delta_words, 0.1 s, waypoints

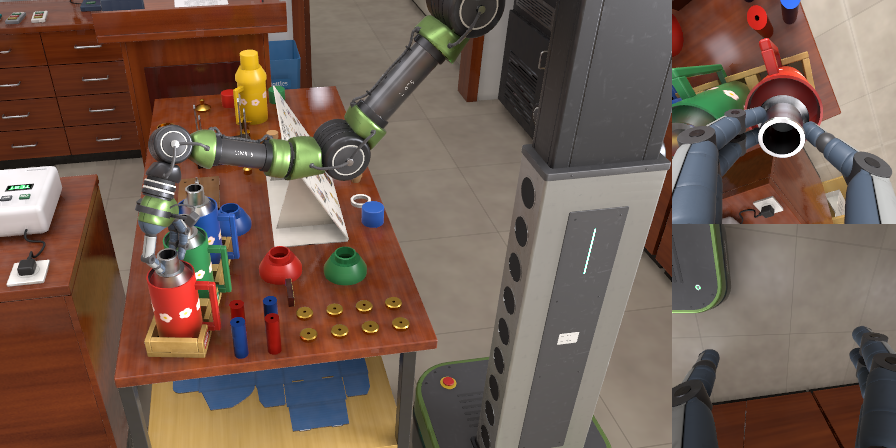R 587 1046 1691, -6 98 21, -29 -22 93, 126, tips 0 -75 146, 12 74 147, -12 74 147. L -343 822 1080, 1 100 3, -40 3 -92, 35, tips 0 26 145, 12 -25 146, -12 -26 147. Base. Camera 1795, -1 57 83, 100 1 0

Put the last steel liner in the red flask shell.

R away 1 L left 1 up 11 open 4t500502500i500497500m500497500
